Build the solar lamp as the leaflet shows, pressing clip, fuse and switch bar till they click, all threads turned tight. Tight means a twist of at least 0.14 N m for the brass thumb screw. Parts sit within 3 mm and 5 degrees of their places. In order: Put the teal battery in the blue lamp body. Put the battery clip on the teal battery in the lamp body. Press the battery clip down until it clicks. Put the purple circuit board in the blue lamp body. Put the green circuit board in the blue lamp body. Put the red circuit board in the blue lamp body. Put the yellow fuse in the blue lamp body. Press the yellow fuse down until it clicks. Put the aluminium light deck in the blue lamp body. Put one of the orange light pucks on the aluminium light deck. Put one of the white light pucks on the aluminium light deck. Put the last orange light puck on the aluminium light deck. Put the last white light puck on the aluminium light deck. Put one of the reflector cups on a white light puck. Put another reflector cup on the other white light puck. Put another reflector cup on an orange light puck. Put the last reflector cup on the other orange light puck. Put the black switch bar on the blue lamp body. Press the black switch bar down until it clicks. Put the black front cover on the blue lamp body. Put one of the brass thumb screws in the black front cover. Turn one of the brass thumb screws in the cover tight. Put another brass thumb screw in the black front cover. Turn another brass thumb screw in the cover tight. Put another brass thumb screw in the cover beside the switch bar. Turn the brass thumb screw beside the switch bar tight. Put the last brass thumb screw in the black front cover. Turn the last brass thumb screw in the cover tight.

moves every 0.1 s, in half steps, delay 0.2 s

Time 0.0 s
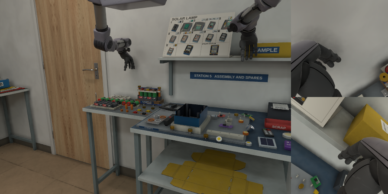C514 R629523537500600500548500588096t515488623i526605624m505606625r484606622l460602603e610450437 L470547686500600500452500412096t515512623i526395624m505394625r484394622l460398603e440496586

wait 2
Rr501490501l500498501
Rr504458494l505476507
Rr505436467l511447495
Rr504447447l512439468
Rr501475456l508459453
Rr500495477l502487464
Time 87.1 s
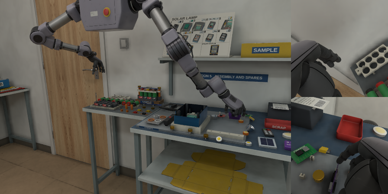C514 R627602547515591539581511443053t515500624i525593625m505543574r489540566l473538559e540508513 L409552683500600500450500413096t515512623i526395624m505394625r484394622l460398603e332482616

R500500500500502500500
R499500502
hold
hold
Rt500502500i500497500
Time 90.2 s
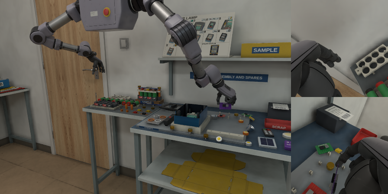C514 R613587553500594534597508479042t515507624i524584626m505545565r488542558l473538553e543490497 L409552683500600500450500413096t515512623i526395624m505394625r484394622l460398603e332482616

R456490521494460499500
R456488521494460499500
R458490522494460499500
R458490522495462497500
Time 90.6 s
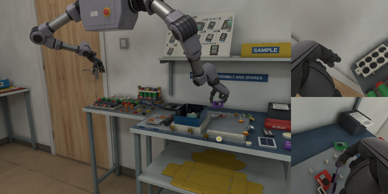C514 R603585557492596528600507507042t515507624i524584626m505545565r488542558l473538553e544485494 L409552683500600500450500413096t515512623i526395624m505394625r484394622l460398603e332482616

R456490521495462497500
R455490518495460497500
R456488521495460497500
R456490521495460496500
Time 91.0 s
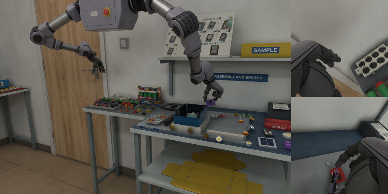C514 R594583561487597521594506534042t515507624i524584626m505545565r488542558l473538553e544481492 L409552683500600500450500413096t515512623i526395624m505394625r484394622l460398603e332482616

R455490523495462496500
R455490520495460496500
R455490520495460496500
R456488521496460494500
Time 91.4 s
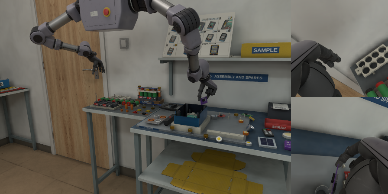C514 R585581565485598513581504558042t515507624i524584626m505545565r488542558l473538553e544479491 L409552683500600500450500413096t515512623i526395624m505394625r484394622l460398603e332482616

R454490522496462494500
R455490520496462494500
R454490522498460495500
R455488520498460495500
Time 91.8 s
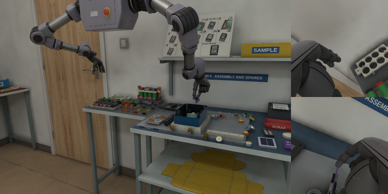C514 R576579569487599507562503579042t515507624i524584626m505545565r488542558l473538553e542479490 L409552683500600500450500413096t515512623i526395624m505394625r484394622l460398603e332482616

R455490520498460495500
R455490520499460493500
R455490520499460493500
R455488518499460493500
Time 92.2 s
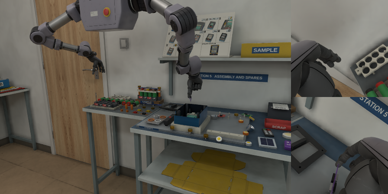C514 R566576573490599503538501593042t515507624i524584626m505545565r488542558l473538553e541479489 L409552683500600500450500413096t515512623i526395624m505394625r484394622l460398603e332482616

R455488520499460493500
R455490518501460494500
R458490517501458494500
R466492510500458496500
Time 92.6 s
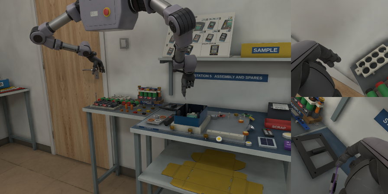C514 R557574577495600500511500599042t515507624i524584626m505545565r488542558l473538553e539480489 L409552683500600500450500413096t515512623i526395624m505394625r484394622l460398603e332482616

R476494504499460497500
R485496495498460499500
R494496490497460501500
R503498484496460503500t502506500l500501499
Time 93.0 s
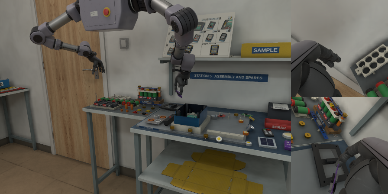C514 R551573578498600499482500598042t515507624i524584626m505545565r488542558l473538553e545478490 L409552683500600500450500413096t515512623i526395624m505394625r484394622l460398603e332482616

R511500478496460505500
R512502475495460506500
R513504473495462506500
R514504471495462506500
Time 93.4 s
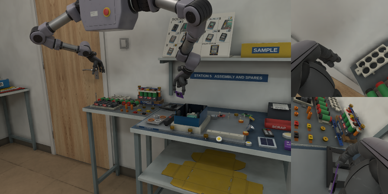C514 R553573574496600496454502589042t516507624i524584626m505545565r488542558l472539553e562467498 L409552683500600500450500413096t515512623i526395624m505394625r484394622l460398603e332482616

R514502471495460506500
R515500474493460505500
R512502475494460504500
R512502475494460504500
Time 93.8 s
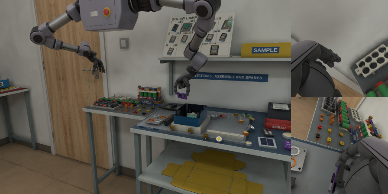C514 R556574568495599491432503573042t516507624i524584626m505545565r488542558l472539553e570463505 L409552683500600500450500413096t515512623i526395624m505394625r484394622l460398603e332482616

R513502473492460503500
R516502472492460503500
R513504473492462503500
R513504473493460501500
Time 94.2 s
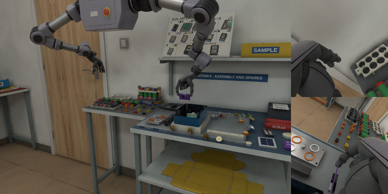C514 R558574563496599485414505551042t516507624i524584626m505545565r488542558l472539553e567470504 L409552683500600500450500413096t515512623i526395624m505394625r484394622l460398603e332482616

R513502473493460501500t499506500
R514502471491462500500
R513502473491462500500
R513504473492460498500
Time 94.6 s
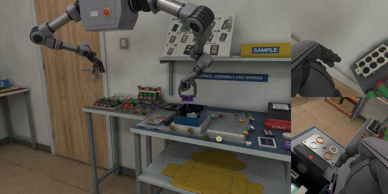C514 R562575557500598480403505524042t515507624i524584626m505545565r488542558l472539553e562478504 L409552683500600500450500413096t515512623i526395624m505394625r484394622l460398603e332482616

R513504473492460498500
R513504473492460498500
R510504474493462496500t502506500
R511506472493460496500
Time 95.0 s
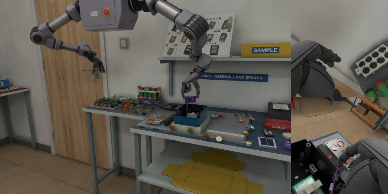C514 R564575551507597476400506496042t514507624i524584626m505545565r488542558l472539553e556487505 L409552683500600500450500413096t515512623i526395624m505394625r484394622l460398603e332482616

R511506472493462496500
R506504483495476497500
hold
hold
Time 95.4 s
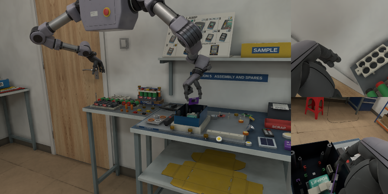C514 R567576546515596475404508472042t516507624i524584626m505545565r488542558l472539553e550494505 L409552683500600500450500413096t515512623i526395624m505394625r484394622l460398603e332482616

R500500500500500500500
R500500500
R501500498500498500500
R505502489499484497500
R509506478495470496500
R510508471494462495500
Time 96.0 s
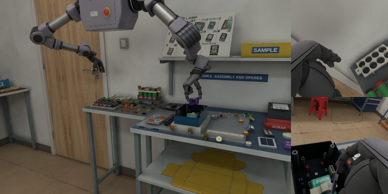C514 R567576546516595475405508470042t516507624i524584626m505545565r488542558l472539553e549495505 L409552683500600500450500413096t515512623i526395624m505394625r484394622l460398603e332482616

R512508470494460495500
R512506470495460496500
R512506470495460493500
R512510470495460493500
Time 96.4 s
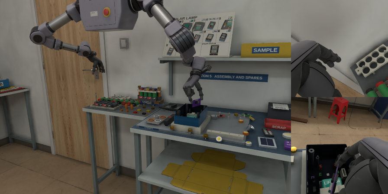C514 R570578540525594477416509446042t516507624i524584626m505545565r488542558l472539553e540500504 L409552683500600500450500413096t515512623i526395624m505394625r484394622l460398603e332482616

R510518471495462493500
R510534476495468496500
R507550481497474496500
R504562491
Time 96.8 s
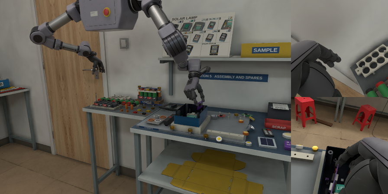C514 R573581534535592482435510425042t516507624i524584626m505545565r488542558l472539553e529505503 L409552683500600500450500413096t515512623i526395624m505394625r484394622l460398603e332482616

R501562498499494497500
R499540502
R499514502t500506500
hold
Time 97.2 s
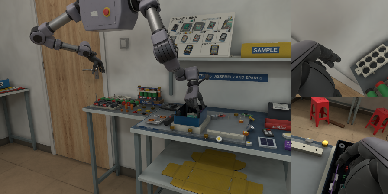C514 R573593533537592485442510419042t516507624i524584626m505545565r488542558l472539553e522512509 L409552683500600500450500413096t515512623i526395624m505394625r484394622l460398603e332482616

hold
hold
R502504501496500505500
R501506503490500506500
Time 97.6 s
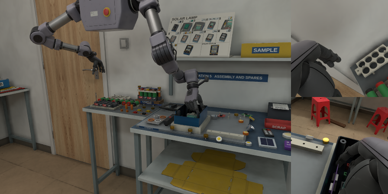C514 R573593533537591485442510419042t515507624i524584626m505545565r488542558l472539553e521512509 L409552683500600500450500413096t515512623i526395624m505394625r484394622l460398603e332482616

hold
R499502502
R501502498499500502500
R500504500
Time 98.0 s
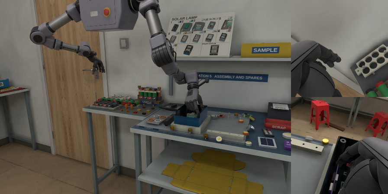C514 R573594533535592481442505419042t515507624i524584626m505545565r488542558l472539553e521514513 L409551683500600500450500413096t515512623i526395624m505394625r484394622l460398603e332482616

R501506503
hold
R502506501501500498500
R500508500504500497500
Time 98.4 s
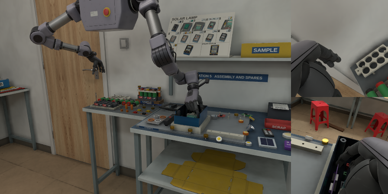C514 R573595533534592480442504419042t515507624i524584626m505545565r488542558l472539553e521515514 L409552683500600500450500413096t515512623i526395624m505394625r484394622l460398603e332482616

R498510499506500496500
R499510497
R501510498505500498500
R500512500505500498500
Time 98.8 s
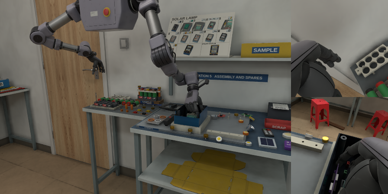C514 R573596533536592483442508419042t515507624i524584626m505545565r488542558l472539553e520515513 L409552683500600500450500413096t515512623i526395624m505394625r484394622l460398603e332482616

R499510497504500497500
R500512500
R500512500
R500512500
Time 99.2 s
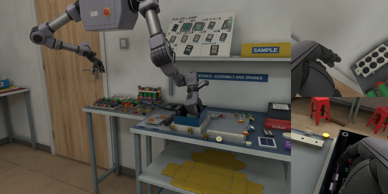C514 R573599532537592485442510419042t515507624i524584626m505545565r488542558l472539553e520515513 L409552683500600500450500413096t515512623i526395624m505394625r484394622l460398603e332482616

hold
hold
hold
Rt501503500i500497500
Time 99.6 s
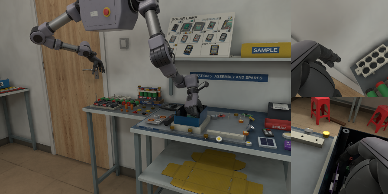C514 R573600533537592485442510419043t515506624i524585626m505545565r488542558l472539553e519516514 L409552683500600500450500413096t515512623i526395624m505394625r484394622l460398603e332482616

Rt500501500i500500501
R500500500t500499500i500501500
hold
Rt500499500i500501499
Rt500498500i500501500
R502498501i500502500
R500482500
R500462500t500500501i500502500m500499504r500499504l500499503
R501448498t500501500m500499505r500499505l500499504
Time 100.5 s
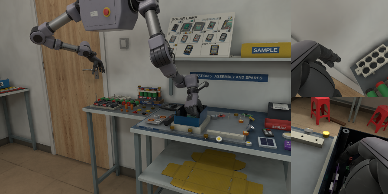C514 R573599533537592485442510419046t515504624i524587626m505545565r488542558l472539553e520515513 L409552683500600500450500413096t515512623i526395624m505394625r484394622l460398603e332482616

R503444499t500501500m500500506r500499505l500499504
R502440501m500500505r500499504l500499504
R500442500t500499500m500500504r500499503
R500462500r500500503
